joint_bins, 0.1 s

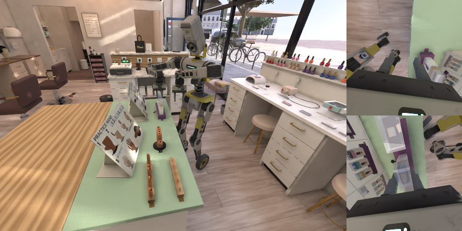R joints 69 48 -79 126 -104 94 16, 340 -157 161, 0 0 -100, -86 50 0, 33. L joints 105 31 -108 125 95 -75 140, 320 80 207, 0 0 -100, 75 -67 0, 52. Torso joints 455. Base. Camera 1070 857 696, -57 -64 -51, -75 66 2

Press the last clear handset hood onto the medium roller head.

128 128 128 128 128 128 128 54 128 128 128 128 128 128 128 121 128 128 128 128
